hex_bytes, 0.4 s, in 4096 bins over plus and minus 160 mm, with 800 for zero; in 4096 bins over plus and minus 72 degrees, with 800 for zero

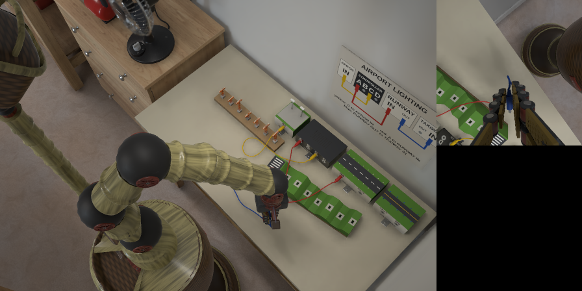R 53 1380 448, -1 100 1, -99 -1 -13, 10. Base. Camera 1571, -7 89 46, 100 8 0

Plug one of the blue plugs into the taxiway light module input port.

BA93939897FD7FCAA9FF6800800800
